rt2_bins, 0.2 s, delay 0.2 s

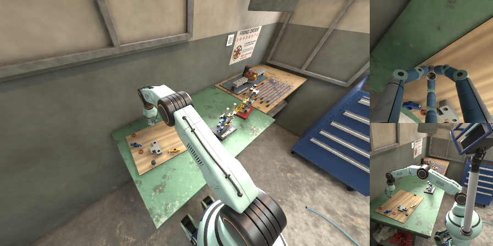R 673 -26 65, 10 1 -100, -94 -34 -9, 17, tips 0 -16 146, 13 7 146, -16 9 146. Base. Head -37 47. Camera 38 162 709, 55 -42 -73, -61 -80 0

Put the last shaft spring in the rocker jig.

0 103 96 143 128 128 128 251 128 128 128 128 128 128 128 128 128 128 128 128 128 128
